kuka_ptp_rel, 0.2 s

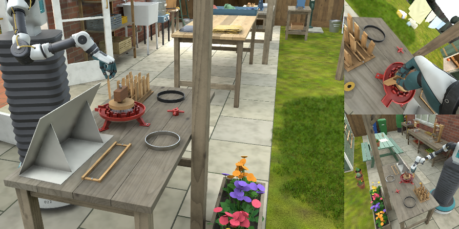R joints 6 42 103 37 -68 11, 478 -428 984, 1 1 -100, 100 -3 1, 2, tips 15 36 125, 24 53 126, 6 55 125, -10 42 57, -22 41 52. Torso joints 461. Base. Camera 705 -2153 1509, 5 92 -40, 100 -6 -1

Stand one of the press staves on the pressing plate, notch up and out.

PTP_REL {A1 -6.50, A2 12.48, A3 -2.60, A4 14.16, A5 10.23, A6 -5.03}
GRIP(0.0)
